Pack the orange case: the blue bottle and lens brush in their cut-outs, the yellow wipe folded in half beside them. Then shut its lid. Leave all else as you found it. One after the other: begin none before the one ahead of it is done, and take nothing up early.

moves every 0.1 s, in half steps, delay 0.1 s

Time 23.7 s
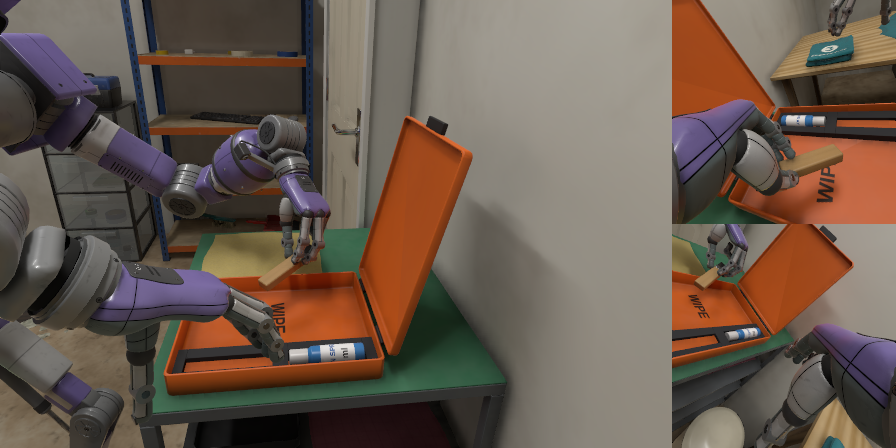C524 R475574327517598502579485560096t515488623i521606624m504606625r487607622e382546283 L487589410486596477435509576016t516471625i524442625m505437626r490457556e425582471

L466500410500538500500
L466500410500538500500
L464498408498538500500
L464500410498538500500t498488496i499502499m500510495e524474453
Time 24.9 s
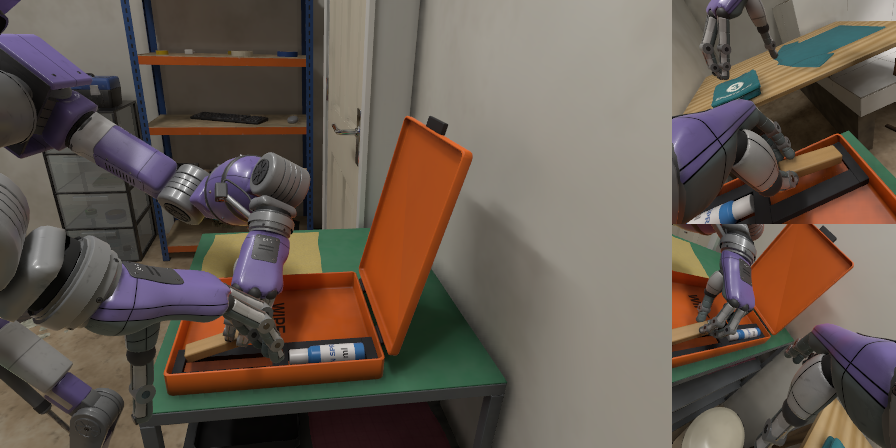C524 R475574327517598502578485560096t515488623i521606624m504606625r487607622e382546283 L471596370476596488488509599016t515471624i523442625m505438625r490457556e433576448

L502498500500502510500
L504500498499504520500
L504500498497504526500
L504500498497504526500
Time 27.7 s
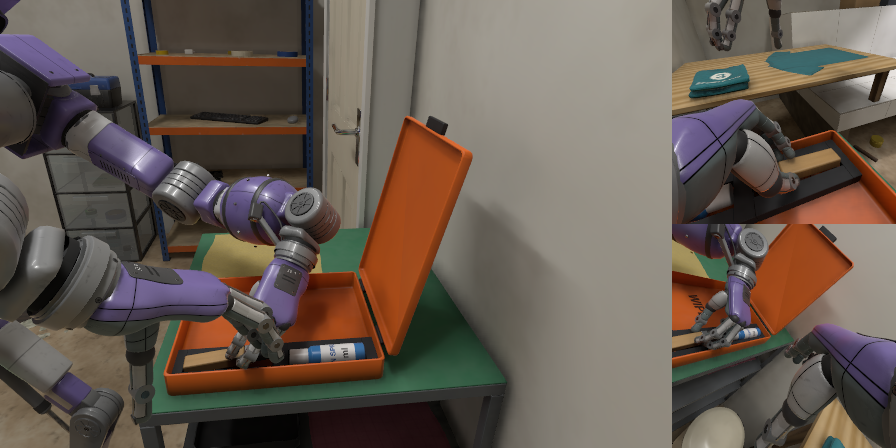C524 R475574327517598502578485560096t515488623i521606624m504606625r487607622e382546283 L471604370451586488491509599020t515473625i523441625m506436625r490457556e435572440

L497448520t500508499i500488500m500492500r500501504
L496442538t500513500i500483501m500486501r500501505
L494452554t500516500i500480501m500483501r500501505e507494558
L493464558t500510500m500488500r500501505e509488570
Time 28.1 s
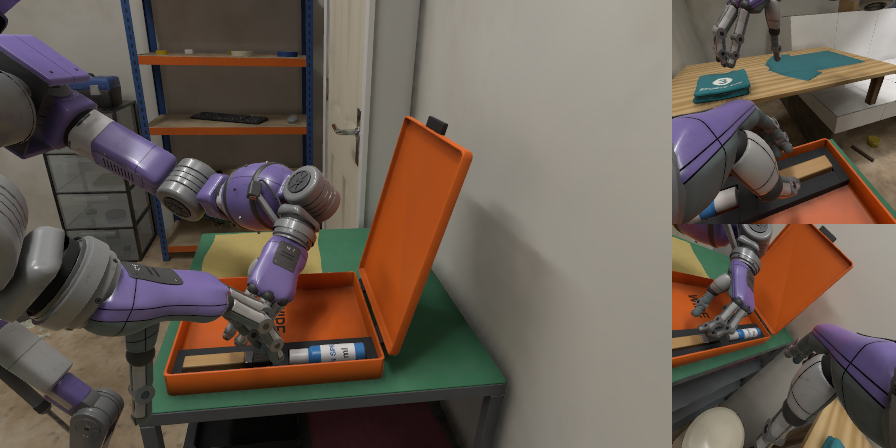C524 R475574327517598502578485560096t515488623i521606624m504606625r487607622e382546283 L471594376451586488491509599043t514483624i523426626m506424625r490458560e436571448

L494476548r500501505e507488560
L496482534e502492538
L497490518
hold
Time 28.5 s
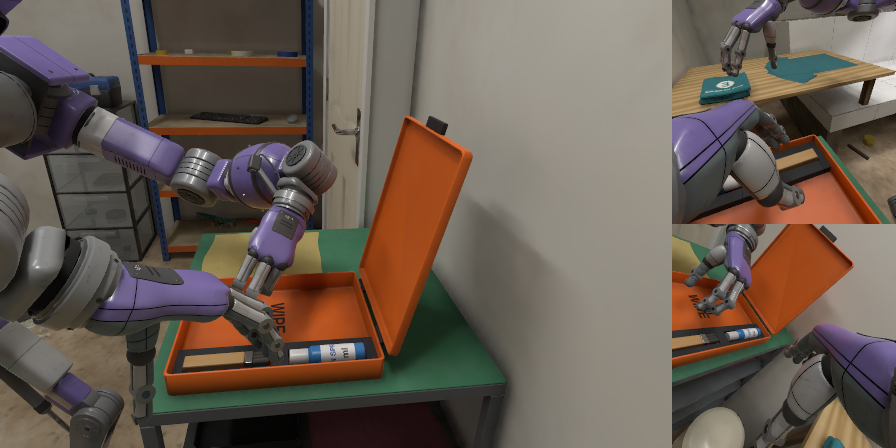C524 R475574327517598502578485560096t515488623i521606624m504606625r487607622e382546283 L470589385451586488491509599059t515490624i523416626m506416625r490459565e437569457

hold
hold
hold
Lt500503500i499496500m500505499
Lt500509501i497489500m499521490
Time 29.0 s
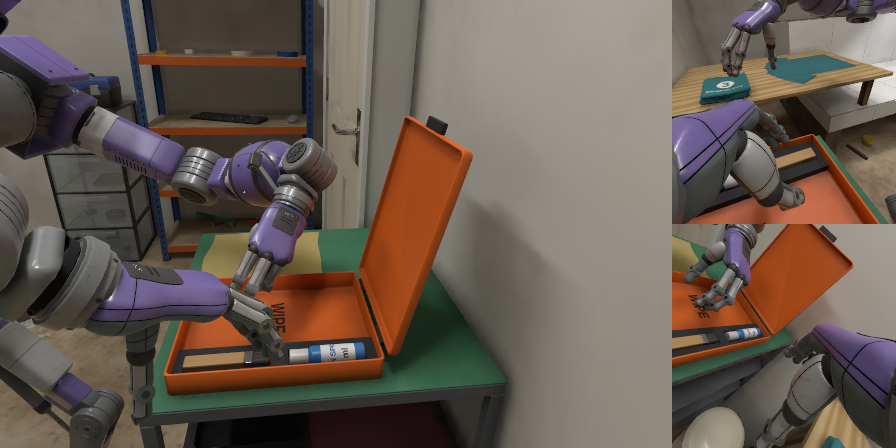C524 R475574327517598502578485560096t515488623i521606624m504606625r487607622e382546283 L469589385451586488491509599060t515491624i523415626m506417625r490459566e437569457

Lt500516500i494483499m499534472
Lt501518499i494484498m500532457
Li495490498m501518466
hold
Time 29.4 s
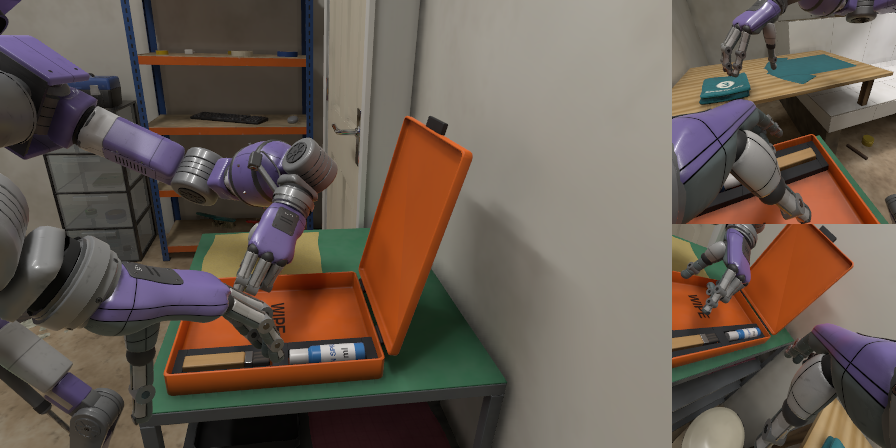C524 R475574327517598502578485560096t515488623i521606624m504606625r487607622e382546283 L469589385451586488491509599070t515510624i516395624m506455583r490459566e437569457

Lm501502493
Lm500500495
Lm500500496
Ri499500500m500493500r500499500
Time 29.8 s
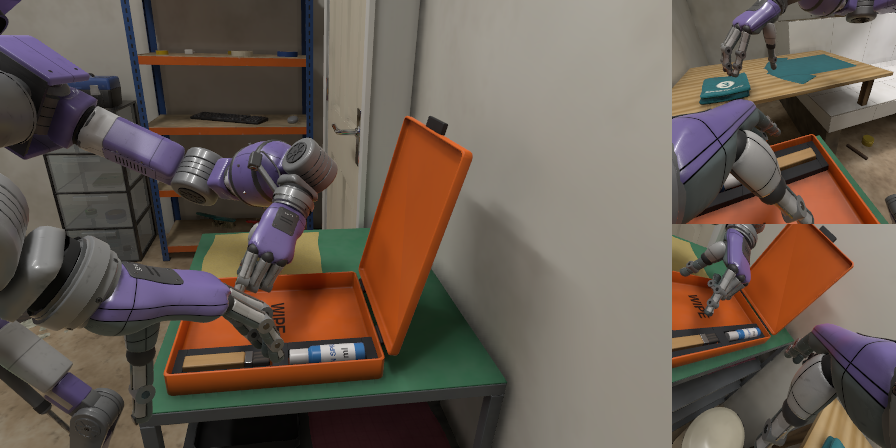C524 R475574327517598502578485560096t515488623i521606624m504606625r487607622e382546283 L469589385451586488491509599071t516512623i515395624m506456576r490459566e437569457

Ri497500500m500467494r500480501
Ri495500500m501445473r501448487
Ri495500500m502450457r502438457
Rm502473461r502459447
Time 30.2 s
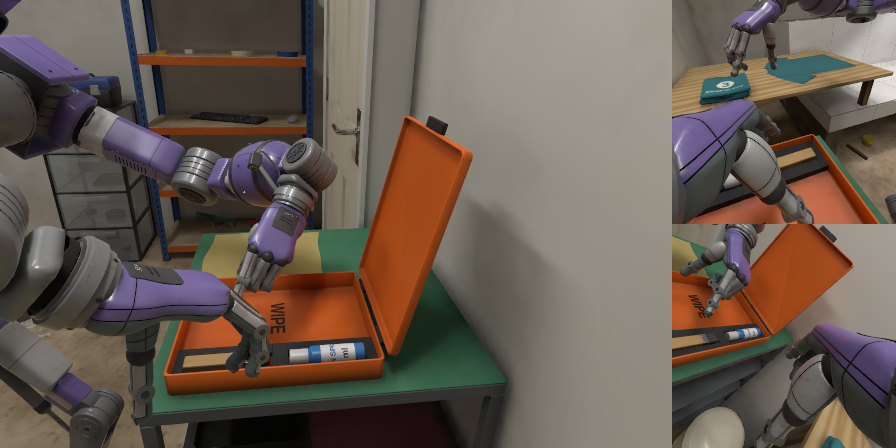C524 R475574327517598502578485560076t515488623i516605624m505551599r488553606e382546283 L469589385451586488491509599071t516512623i515395624m506456574r490459566e437569457

hold
Rm500497492r501498487
Rm500500495r500500495
hold
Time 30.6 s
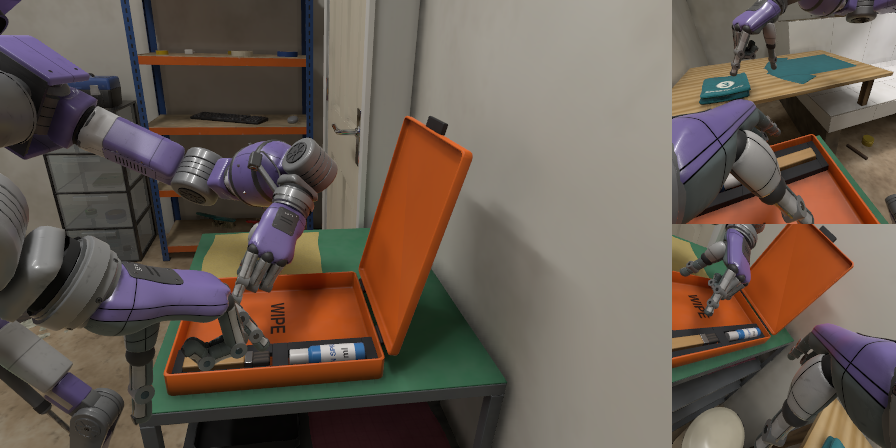C524 R475574327517598502578485560072t515488623i515605624m506543577r490539569e382546283 L469589385451586488491509599071t516512623i515395624m506456574r490459566e437569457

hold
R493506524500494500500t500504501i500490502 L505496514500498498500t500491501i500504501
R488512550500488502500t500510502i500484502 L509494530502496494500t500486501i500510501
R481518577498482504500t500511501i500484501 L510492542502496492500t500485501i500512501
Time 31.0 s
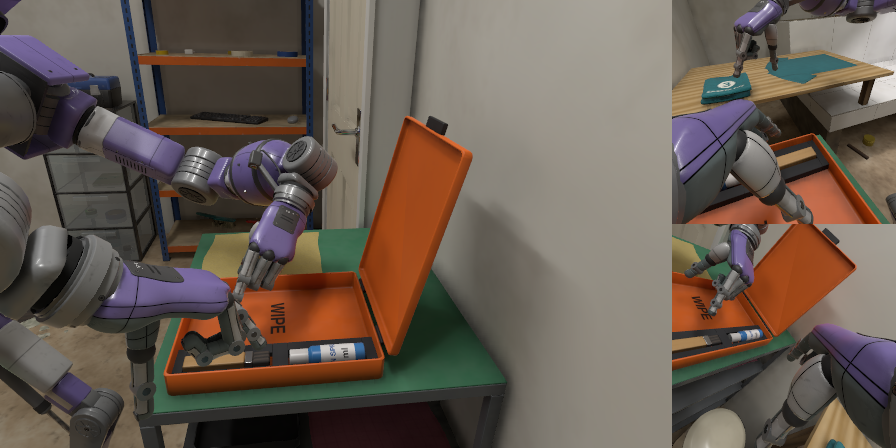C524 R474576331517599503576485563063t515492624i515596626m506544575r490540566e383547284 L470588388452587488490508599060t516503624i515401626m506456574r490459566e437569459

R478520593498480504500t500513500i500491500e527508513 L510490546502496492500t499489500i500510500
R476522601498478504500t500510500 L514488553504494490500i500503500
R475522603498476502500t500503500i500495500m500500499 L515486561505494488500i500504500
R476522601498476502500t500515500i501482499m500500497r500501498 L515486563505494488500
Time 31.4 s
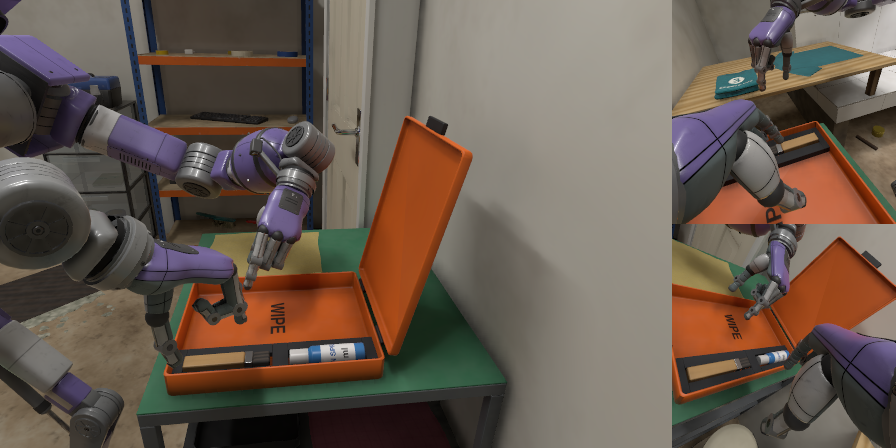C524 R469580352514599503565489575045t515505625i515586626m506544574r490540566e390550288 L473586399459591489487506599045t515493624i515410626m506456574r490459566e436568468

R475522605498476504500t500502500i500498500m500499500r501500500 L517488565505494488500i500503500
R475522603498478504500i500506500m500500501 L517490565505494488500t500496500
R475522603498478504500r500500501 L517492565505492488500t501490500i500508500m500500498r500500498
R476522601498476504500e552516546 L515498565507492488500t501499500i500501500m500500499r500500501
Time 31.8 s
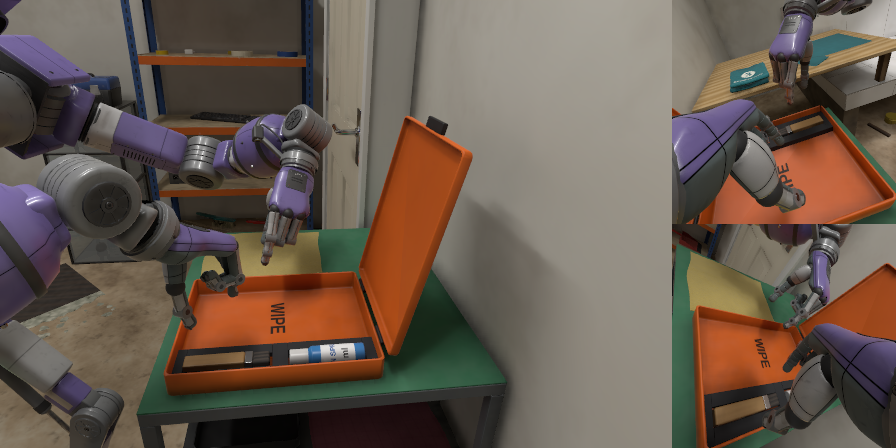C524 R463585374511599503552492585042t515508625i515585626m506544574r490540566e400555296 L477584413468594490482505598038t515489624i515415626m506456574r490459565e433567477

R476522601498476504500e552514550 L515504563507494488500t500504500m500500501
R475524605498476504500e553516558 L515510563505494488500m500500501
R475522603500478504500e549518562 L515516563505492488500
R476522601500478502500e547516566 L515522561505492488500
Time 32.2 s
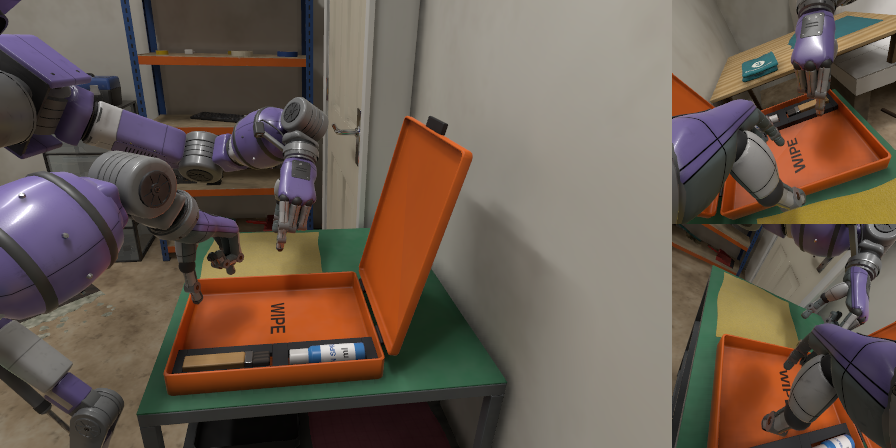C524 R458590396507600503537494593043t515507625i515586625m506544574r490540566e411558308 L481586426477597492477503597042t515492624i515414626m506456574r490459566e429567486

R476522601498476502500 L515524559505494488500
R476522601498476504500 L514528557505494488500
R475522603498476504500 L513532559507492488500
R475522603498478502500 L514534557507492488500
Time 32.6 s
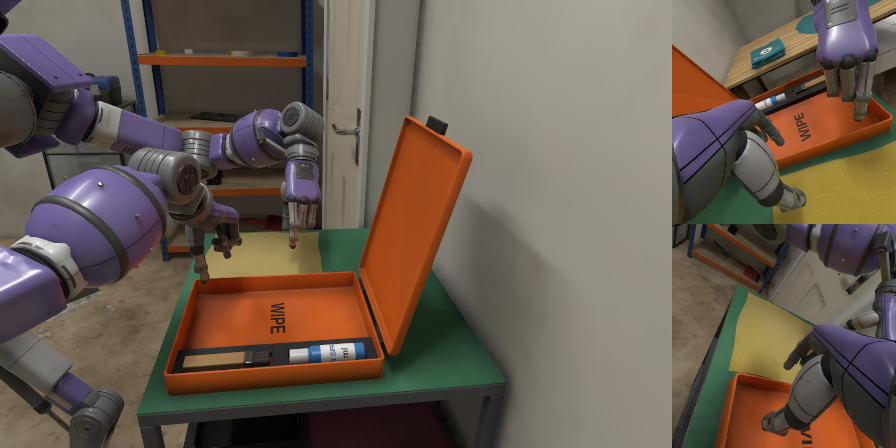C524 R453594414505600503522496597043t515507625i515586625m506544574r490540566e419560320 L484591437485599494473502596042t515493624i515414626m506456574r490459566e425567492

R475522603498478502500 L514532555505494488500
R473524603500476504500 L514532553505494488500
R476522601500476504500 L514532551505494488500
R476522601498478502500 L512528545504494490500
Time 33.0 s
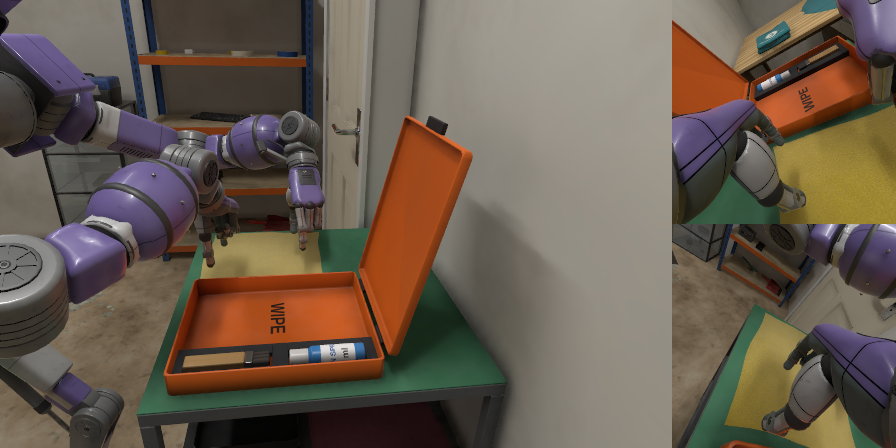C524 R447599439501600502503498600043t515507625i515586625m506544574r490540566e426563345 L487599450495600498468501595042t515493624i515414626m506456574r490459566e418569499

R478518591498480502500e512484587 L508520536502496492500e483496519
R481514573500484502500e513472567 L507518530502496494500
R490510548500490500500e508474542 L505514524502498494500
R495506524e505484522 L503508512
